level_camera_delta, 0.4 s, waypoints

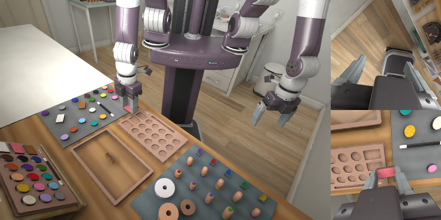R -106 465 549, -1 100 2, -78 -2 62, 43. L 416 440 481, 0 100 0, -100 0 -2, 94. Base. Camera 1265, 5 65 76, 100 -8 0

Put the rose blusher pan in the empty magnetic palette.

R519506477499510499490 L500500500500500500500 B500500500
